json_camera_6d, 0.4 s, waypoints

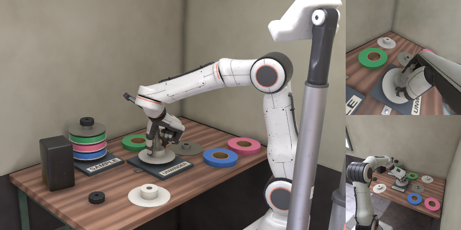R -58 122 1682, -21 85 48, 65 -24 72, 34, tips 21 28 177, 21 102 179, 9 64 89, -15 61 80, -31 59 72. Base. Camera 757, 2 -94 -34
{"arm": {"position": [-0.058, 0.122, 1.682], "rotation": [-0.733, -0.463, 0.499, 0.646, -0.245, 0.723], "gripper": 0.034, "thumb": [0.021, 0.028, 0.177], "index": [0.021, 0.102, 0.179], "middle": [0.009, 0.064, 0.089], "ring": [-0.015, 0.061, 0.080], "little": [-0.031, 0.059, 0.072]}, "base": [0.000, 0.000, 0.000]}

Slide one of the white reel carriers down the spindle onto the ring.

{"arm": {"position": [-0.056, 0.086, 1.669], "rotation": [-0.735, -0.465, 0.493, 0.643, -0.247, 0.725], "gripper": 0.039, "thumb": [0.021, 0.022, 0.177], "index": [0.021, 0.108, 0.178], "middle": [0.009, 0.063, 0.091], "ring": [-0.015, 0.060, 0.082], "little": [-0.030, 0.058, 0.074]}, "base": [0.000, 0.000, 0.000]}
